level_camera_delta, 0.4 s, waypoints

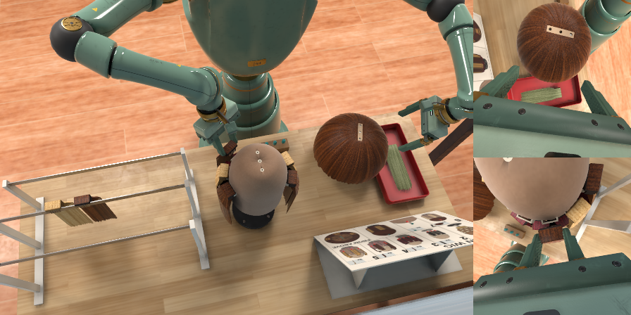R -21 891 463, 25 94 -22, -67 0 -74, 37. L 493 969 553, -49 87 9, 18 0 98, 110. Base. Camera 1205, 0 90 43, 100 0 0

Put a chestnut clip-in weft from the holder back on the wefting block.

R508501493500500500463 L500500500 B500500500
